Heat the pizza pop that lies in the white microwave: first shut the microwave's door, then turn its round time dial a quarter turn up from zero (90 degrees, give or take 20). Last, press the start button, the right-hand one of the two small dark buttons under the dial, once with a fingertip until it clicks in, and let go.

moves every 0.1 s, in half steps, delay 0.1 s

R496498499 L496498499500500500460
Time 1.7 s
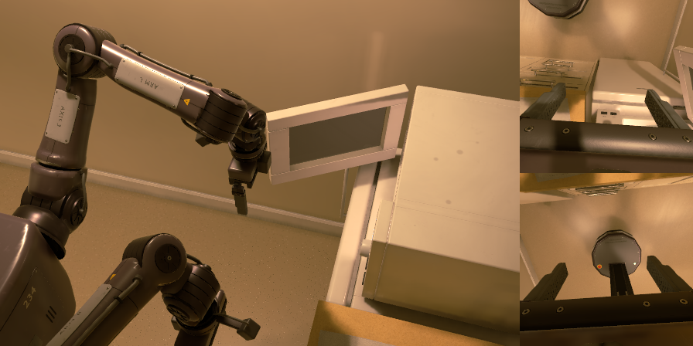C552 R463746344500600500472500404110e410675291 L480750432500600500528500596110e408671456

L497500506500502497460
L503500517500504494460
L508502538500506492460
L514504561500510486460
L520506577501514482460
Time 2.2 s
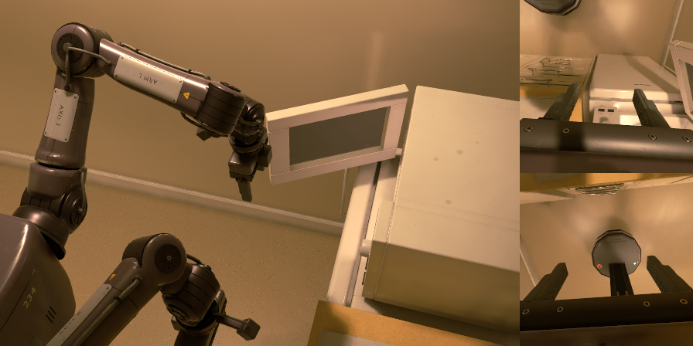C552 R463746344500600500472500404110e410675291 L482751439505600500532499595067e406672458

L520506589501518479460
L520502594501518476460
R497500497 L522500596501518476469e465524528
L519500596501518476500e469520520
L519498596501518476500
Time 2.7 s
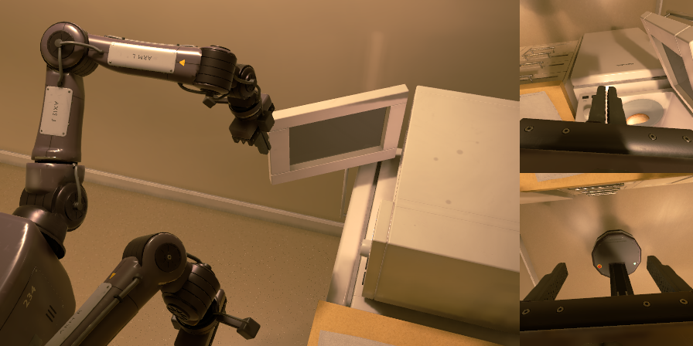C552 R463746344500600500472500404110e410675291 L489753464525597497546491588000e396679467

L520498594501518476500
L520500594501516476500
L519502596501516476500
L520504594501518476500
L520510592502518477500
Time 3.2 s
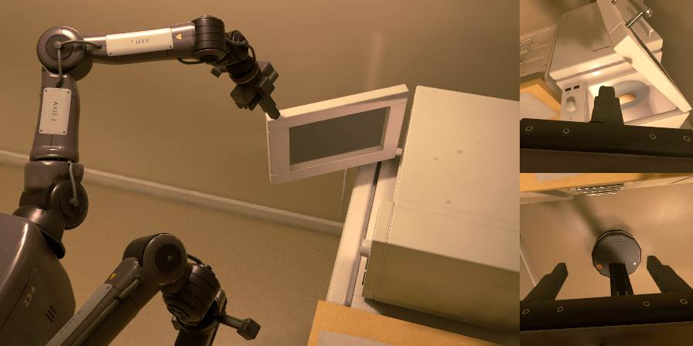C552 R463746344500600500472500404110e410675291 L495753491545589491557480580000e390687473

L522518590502518477500
L524528582501518476500
L528540572500516477500
L528550555500516477500
L523556536501514479500
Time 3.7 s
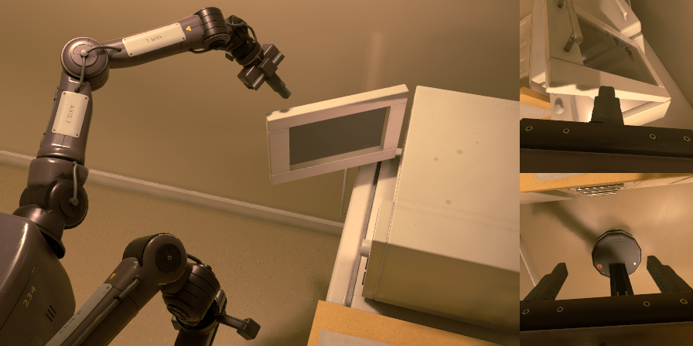C552 R463746344500600500472500404110e410675291 L503762514560578481564467569000e396698477

L519548518501510484500
L510532504501508490500
L503516497501504493500
hold
hold
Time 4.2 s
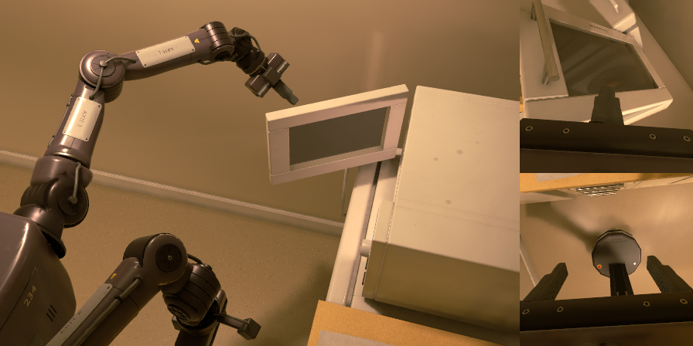C552 R463746344500600500472500404110e410675290 L507772518567571477566459563000e400709480

hold
L496498499
hold
L496498496
L497498489
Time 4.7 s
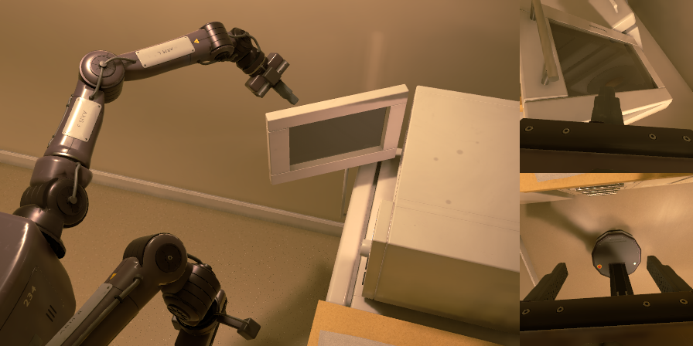C552 R463746344500600500472500404110e410675291 L507772518567571477565459564000e400709480

L500496477
L503496459500504497500
L509498442503506494500
L515498426508510489500
L524498412512516481500
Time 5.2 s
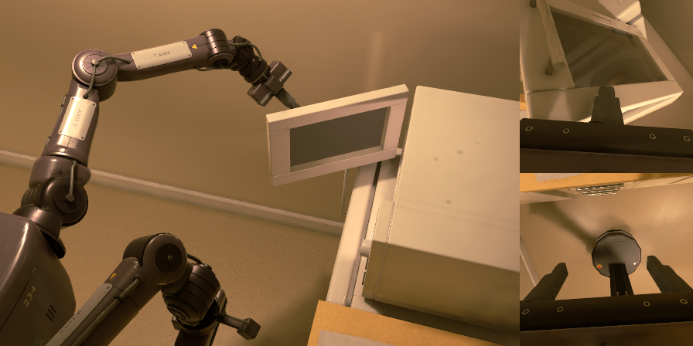C552 R463746344500600500472500404110e410675290 L509772508568569476566456561000e397708480

L531498407515518478500
L539498407516518477500
L546498411519518474500
L552498414518516473500
L558498420519516474500
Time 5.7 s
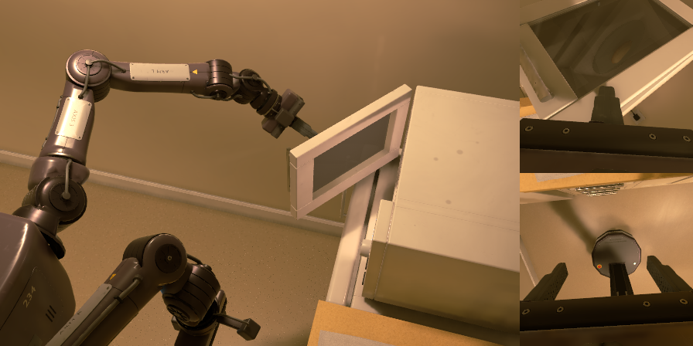C552 R463746344500600500472500404110e410675291 L520772484578557474562434541000e393709481

L562498424521516473500
L569496431522514474500
L575496436522512474500
L577496443522510474500
L574498452519508477500
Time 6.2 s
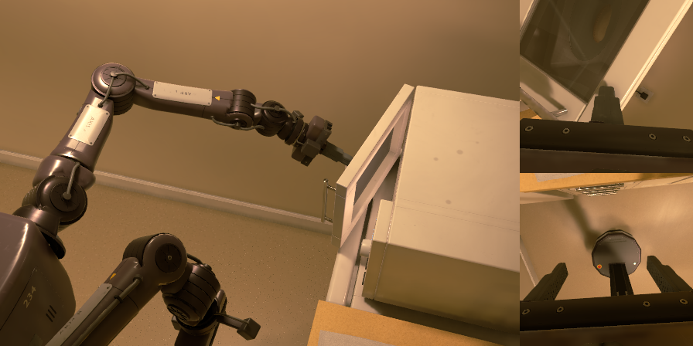C552 R463746344500600500472500404110e410675291 L540772465586542473548414518000e404718480

L568496460514506483500
L557496469510504487500
L543496478
L531498485
L528498488501500499500
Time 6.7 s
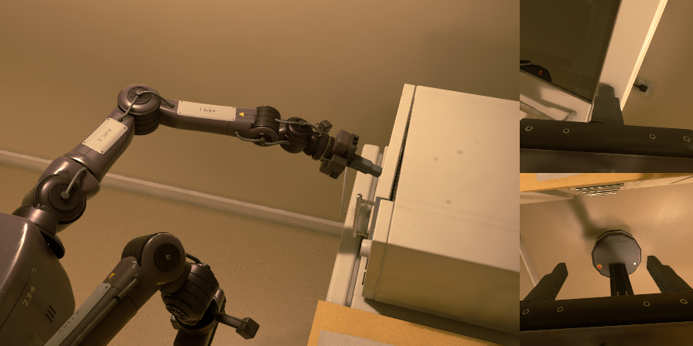C552 R462745345500600500472500404110e410675291 L555772458590535473538408508000e417731476

L532498487
L531498485
hold
hold
L504502496500500500510
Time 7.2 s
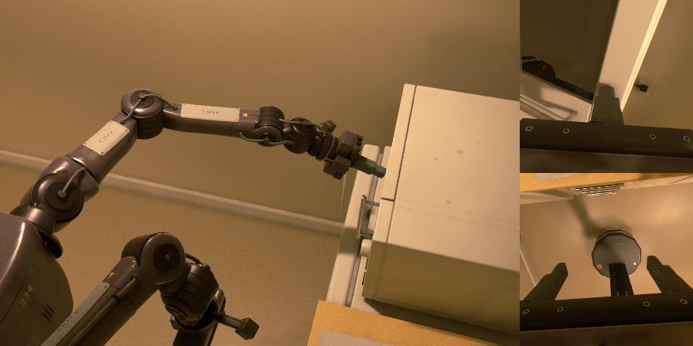C552 R463745344500600500472500404110e410675291 L557772457590535473538408506000e420733474

L504502496500500500505
L504502496
L504502496
R499500499
L504500496
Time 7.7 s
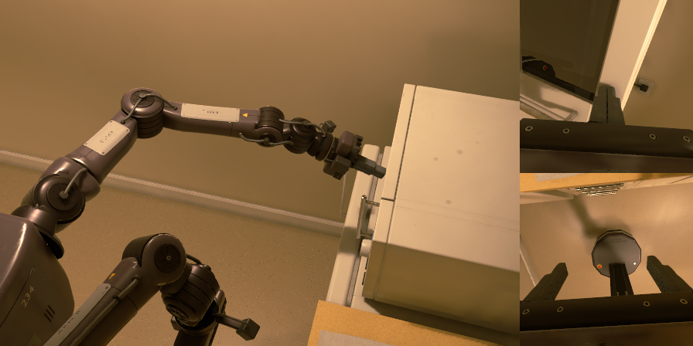C552 R463746344500600500472500404110e410675291 L557772457590534472537408506000e419732474

L501500496
L500498497
L497498497
L496498499
L493498499500500500540
L486498500500500500540
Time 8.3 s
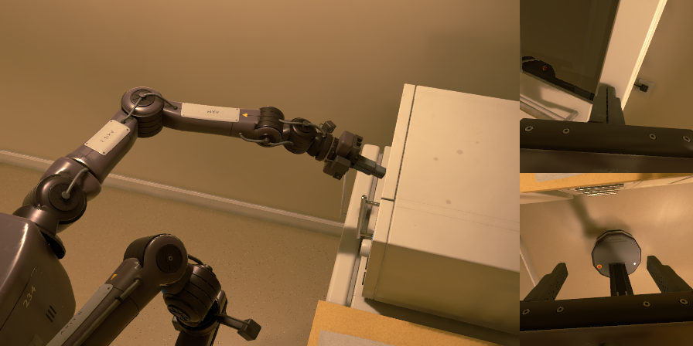C552 R463746344500600500472500404110e410675291 L557772457590534472537408506000e419732475

L476496505500500500540
L458498507504500496540
L435504504507500490540
L423516493510502484540
L425526478512504481532
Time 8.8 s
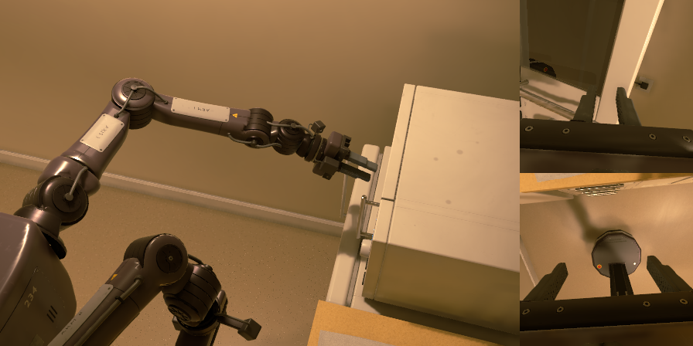C552 R463746344500600500472500404110e410675290 L548773458591532473534406504034e411726478

L437538459515504478500
L451546444515504478500
R499500499 L465552433514504480500
L474552428515504478500
L486552425515504478500
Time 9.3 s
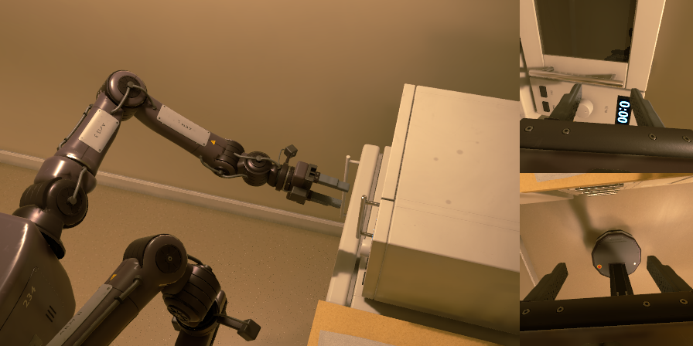C552 R463746344500600500472500404110e410675291 L533784447595518474516402490066e409724479

L497550425514504477500
L513542429512504479500
L526534436511502483500
L536520451508502489500
L539510468507502493500
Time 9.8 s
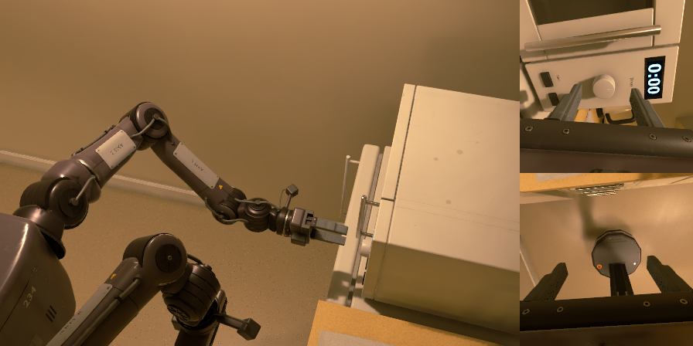C552 R463746344500600500472500404110e410675291 L535797428596503472497403477066e418744473

L531502482
L518498490
L507496496
hold
hold
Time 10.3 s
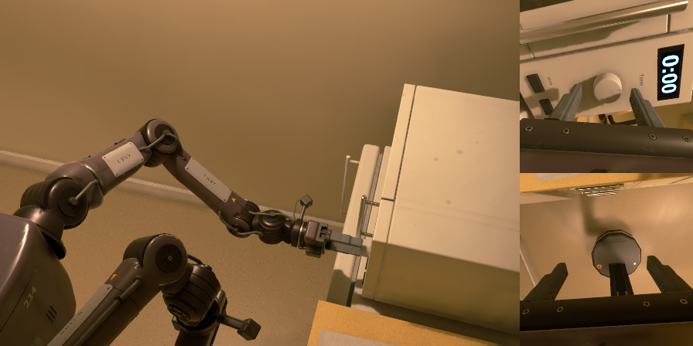C552 R463746344500600500472500404110e410675291 L542798423596501471494404475066e422750468

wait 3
L496496499
hold
L496496499
hold
hold
L513496493499500499491
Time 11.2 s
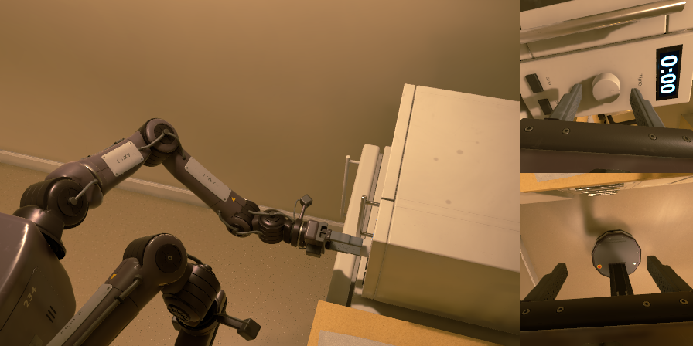C552 R463746344500600500472500404110e410675291 L542798423596501471494403475066e422750468

L527496490499500499460
L520496491500500500460e517508486
L503498497501500501460e511498494
L497496500500500500460
L496496499500500500460
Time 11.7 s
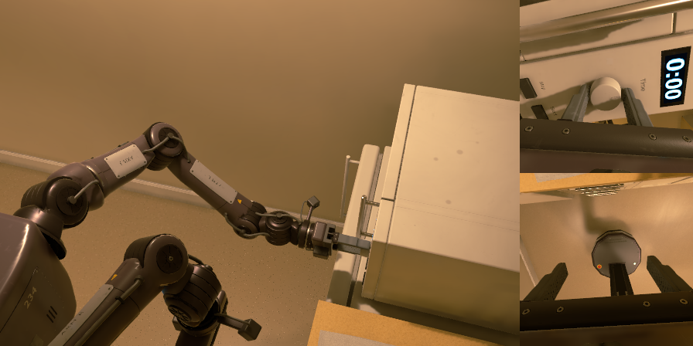C552 R463746344500600500472500404110e410675291 L546798422596501471494403475041e425751466

L496494499501500499490
L496494499506500497490
L496494499525500491490
L496494499552500483500
L496494499577500474500
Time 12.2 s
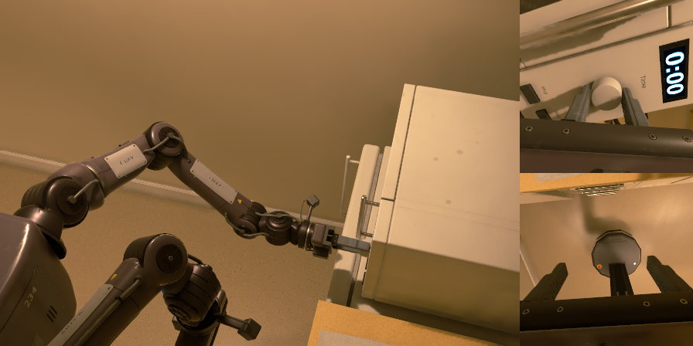C552 R463746344500600500472500404110e410675291 L546798422596501471490408462041e425751466

L496494499594502471500
L496494499601502470500
L496494499603502468500
L496492499604502467500
L494492497597504468516
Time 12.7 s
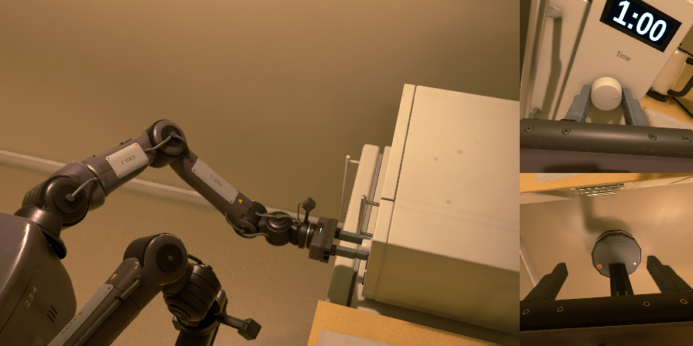C552 R463746344500600500472500404110e410675291 L546798422596502472474478406041e426749466

L496492496570504476500e514494491
L496492496541504486500
L496492496518504493500
hold
hold
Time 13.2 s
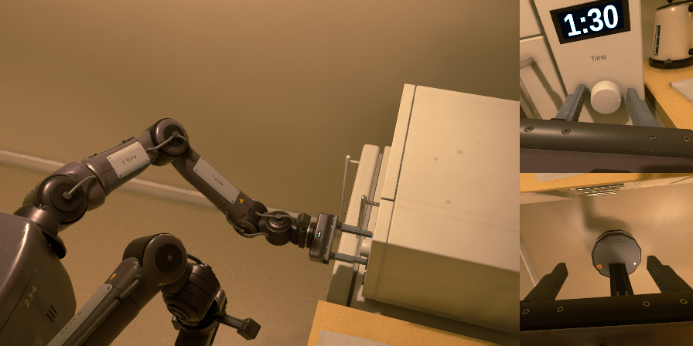C552 R463746344500600500472500404110e410675290 L546797422596500472472527408057e428747465

L497502500499500501500
hold
hold
hold
hold
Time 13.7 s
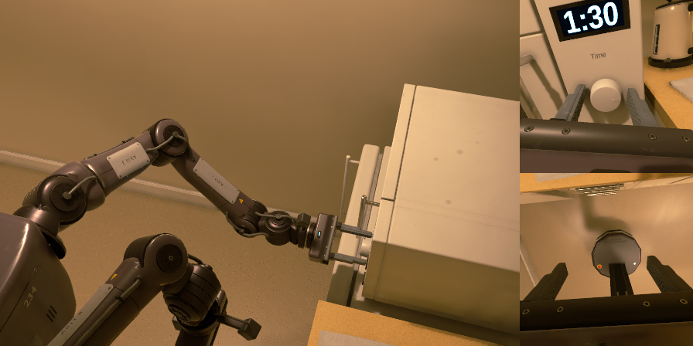C552 R463746344500600500472500404110e410675291 L546798422596501471472526407057e428747465

L489498500
L477500503500500500460
L461506509499500504460
L448514511496498510460
L446534507495498517500
